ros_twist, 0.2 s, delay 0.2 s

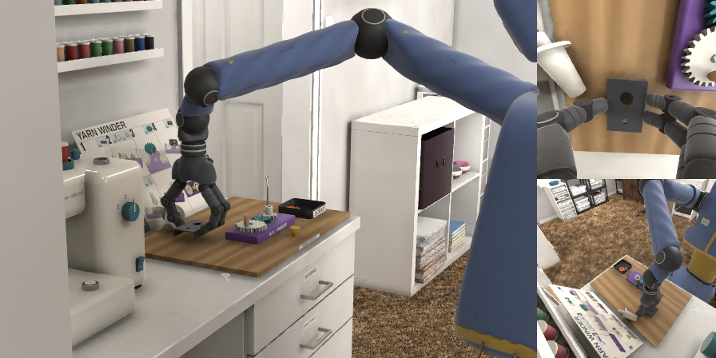R 849 180 826, 0 0 -100, -97 -22 0, 53, tips 0 -39 166, 15 36 164, -15 36 164. Camera -577 1587 1426, 63 -74 -23, -76 -65 0

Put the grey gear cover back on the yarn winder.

twist: {linear: {x: -0.073, y: -0.183, z: 0.111}, angular: {x: 0.00, y: 0.00, z: 0.00}}
gripper: {position: 0.039}
thumb: {thumb_x: 0.000, thumb_y: 0.000, thumb_z: 0.000}
index: {index_x: 0.000, index_y: 0.000, index_z: 0.000}
middle: {middle_x: 0.000, middle_y: 0.000, middle_z: 0.000}
